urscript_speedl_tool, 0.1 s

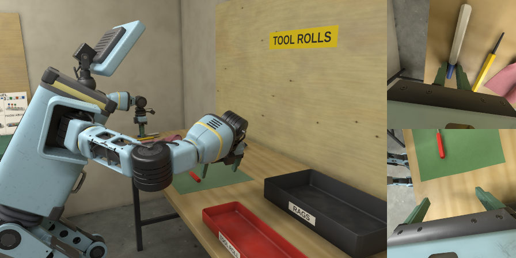R 79 398 1007, -17 88 44, 92 -1 39, 110. L -334 487 1870, -1 100 0, 41 0 -91, 23. Base. Camera 501, -1 24 97, 100 2 0

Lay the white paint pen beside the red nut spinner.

speedl(in_tool([0.000, 0.000, 0.000, 0.00, 0.00, 0.00]), a=5) # right
rq_move(0) # right
speedl(in_tool([0.000, 0.000, 0.000, 0.00, 0.00, 0.00]), a=5) # left
rq_move(214) # left
set_base([0.000, 0.000, 0.00])
